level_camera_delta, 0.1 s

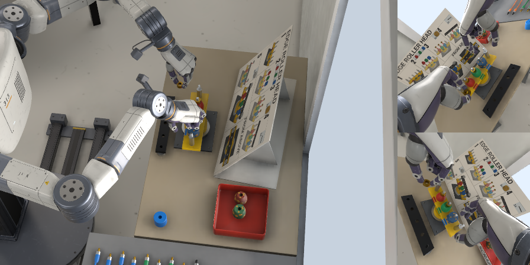R -54 1620 1062, -1 100 0, 90 1 44, 46, tips 15 16 124, 24 78 126, 7 77 125, -10 40 66, -22 39 59. L -69 1622 1215, 0 100 0, -84 0 55, 6, tips 15 -31 124, 16 -59 126, 7 -45 63, -10 -42 56, -22 -42 51. Base. Camera 1768, -1 84 54, 100 1 0

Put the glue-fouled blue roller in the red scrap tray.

R521518524500509499501t500500500m500500500r500500500l500500499 L496509509500500500494t501491498i502509497m500500500r500500500l501501501 B500500500
